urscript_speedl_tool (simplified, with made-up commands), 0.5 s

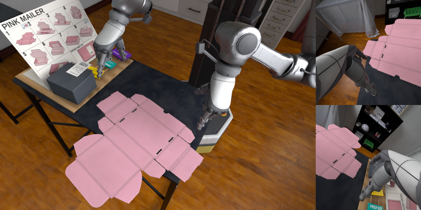R -130 453 539, 0 100 0, -63 0 -77, 73, tips 9 -10 133, 17 112 134, 6 47 81, -11 43 72. L 159 471 373, -24 93 29, -6 -31 95, 73, tips 9 10 133, 17 -111 135, 7 -47 81, -11 -43 72. Base. Camera 1308, 5 78 63, 100 -7 0

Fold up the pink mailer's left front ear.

right: speedl(in_tool([0.000, 0.000, 0.000, 0.00, 0.00, 0.00]), a=5)
right: rq_move(73)
right: set_thumb([0.000, 0.000, 0.000])
right: set_index([0.000, 0.000, 0.000])
right: set_middle([0.000, 0.000, 0.000])
right: set_ring([0.000, 0.000, 0.000])
left: speedl(in_tool([0.016, -0.086, 0.024, 0.18, 0.25, -0.80]), a=5)
left: rq_move(76)
left: set_thumb([0.000, 0.000, 0.000])
left: set_index([0.000, 0.000, 0.000])
left: set_middle([0.000, 0.000, 0.000])
left: set_ring([0.000, 0.000, 0.000])
set_base([0.000, 0.000, 0.000])
